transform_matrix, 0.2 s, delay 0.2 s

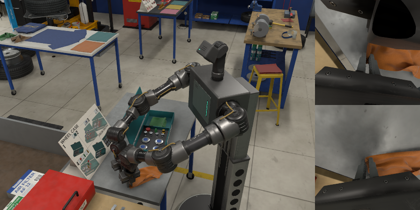R 584 -32 855, -4 17 -98, -97 -23 0, 10. L 566 43 856, 4 -17 -98, -97 -23 0, 10. Base. Camera 734 1236 2168, -23 -81 -54, -96 29 -2
right matrix: 0.229 -0.973 -0.038 0.584 -0.958 -0.232 0.171 -0.032 -0.175 -0.002 -0.985 0.855; gripper: 0.010
left matrix: 0.226 -0.973 0.045 0.566 -0.957 -0.230 -0.175 0.043 0.180 -0.003 -0.984 0.856; gripper: 0.010
base: 0.000 0.000 0.000

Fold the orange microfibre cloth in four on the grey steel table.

right matrix: 0.229 -0.973 -0.038 0.579 -0.958 -0.232 0.168 -0.033 -0.172 -0.002 -0.985 0.851; gripper: 0.007
left matrix: 0.226 -0.973 0.043 0.561 -0.959 -0.230 -0.166 0.042 0.171 -0.004 -0.985 0.851; gripper: 0.007
